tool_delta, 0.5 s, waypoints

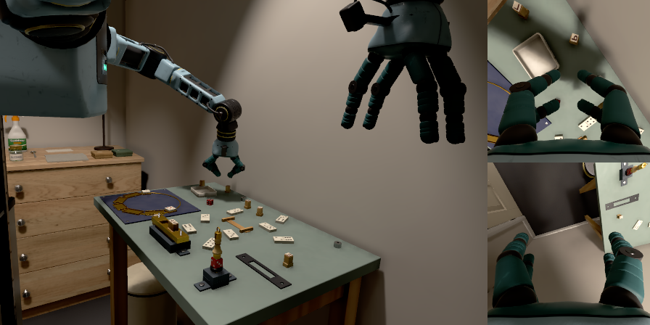R 185 23 406, 0 100 0, -34 0 94, 112, tips 19 -66 131, 19 66 131, -19 66 131, -19 -66 131. L -49 264 1072, -2 97 25, 100 3 -5, 23, tips 19 20 131, 19 -20 131, -19 -20 109, -19 20 110. Base. Camera 343, 1 20 98, 100 -6 0

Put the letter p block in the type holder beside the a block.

R500499500i500500500 L552510541493503512501i500499500m500500501r500500500 B500500500
